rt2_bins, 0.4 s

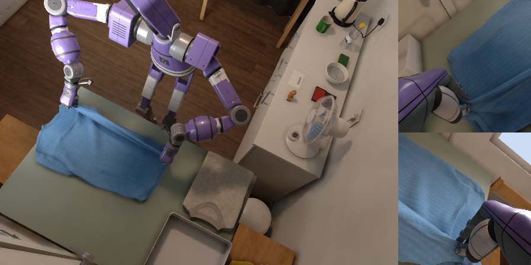R 418 -307 874, -11 0 -99, 99 -1 -11, 0, tips 16 32 124, 22 47 124, 4 46 125, -12 47 122. L 435 233 868, -23 0 -97, -97 1 23, 0, tips 15 -48 121, 22 -58 126, 4 -55 125, -12 -49 121. Base. Camera 957 378 2426, -42 -3 -91, -42 89 16

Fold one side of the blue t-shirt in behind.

0 141 126 109 129 130 128 255 128 128 128 128 128 128 128 128 128 128 128 128 139 127 111 128 152 127 255 128 128 128 128 128 128 128 128 128 128 128 128 128 128 128
